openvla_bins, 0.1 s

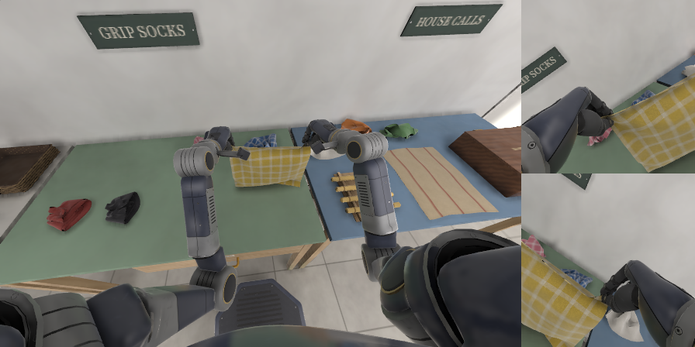R 166 -116 629, -23 25 94, -21 -96 21, 0, tips 13 40 124, 21 50 126, 7 51 126, -13 47 122, -28 49 109. L -105 -91 609, 13 22 97, 1 98 -22, 0, tips 13 -46 123, 22 -52 126, 3 -49 125, -13 -47 122, -28 -49 109. Base. Camera 1492, 0 -61 -79

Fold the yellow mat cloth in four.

129 139 130 128 128 127 0 128 128 128 128 128 128 128 128 128 128 128 128 128 128 128 129 139 130 128 128 129 0 128 128 128 128 128 128 128 128 128 128 128 128 128 128 128 128 128 128
